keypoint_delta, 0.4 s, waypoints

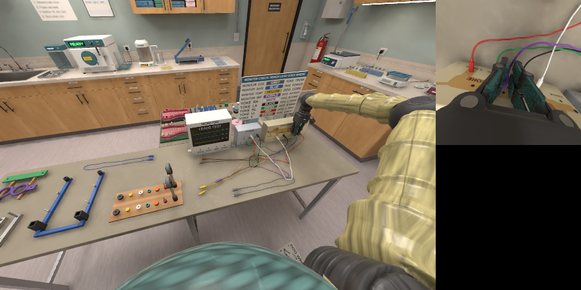R 533 612 812, 0 100 0, -97 0 -25, 11. Base. Head -16 42. Camera 1516, -1 67 74, 100 1 0

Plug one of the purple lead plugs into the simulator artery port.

R501492495492500504502499507 B500500501 E501500
